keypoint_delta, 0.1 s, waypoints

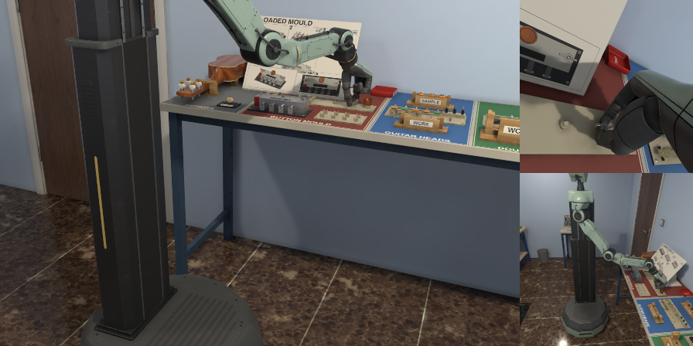R 339 530 1896, 0 100 0, 73 0 69, 1, tips 19 41 148, 21 70 150, 8 52 86, -13 49 77. Base. Camera 555, 1 40 92, 100 -2 0

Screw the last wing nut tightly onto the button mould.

R501500499502500506495499499t502518494i503482493m500500498r500500498 B500500500
